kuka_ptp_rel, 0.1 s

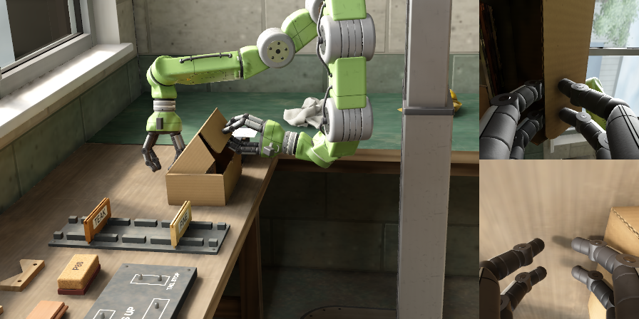R joints -16 22 20 46 46 -100 -134, 564 7 35, 0 26 -97, -100 0 0, 29, tips 18 -23 146, 18 21 146, -18 22 147, -18 -23 146. L joints -73 -26 10 81 45 95 89, 378 30 146, 98 0 18, -18 0 98, 0, tips 18 6 145, 18 -10 148, -18 -10 149, -18 8 144. Torso joints 760. Base. Camera -35 1810 745, 20 -92 -35, -98 -19 -5

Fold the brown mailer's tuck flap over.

R: PTP_REL {A1 -0.01, A2 -0.07, A3 0.05, A4 0.06, A5 0.01, A6 -0.04, A7 0.04}
R: GRIP(33.6)
L: PTP_REL {A1 -0.05, A2 -0.02, A3 0.00, A4 0.02, A5 -0.01, A6 0.06, A7 -0.03}
L: GRIP(0.6)
L: SET_thumb({thumb_x 0.0, thumb_y 6.1, thumb_z 2.0})
L: SET_index({index_x 0.0, index_y -11.0, index_z 5.0})
L: SET_middle({middle_x 0.0, middle_y -12.0, middle_z 5.0})
L: SET_ring({ring_x 0.0, ring_y 8.1, ring_z 4.0})
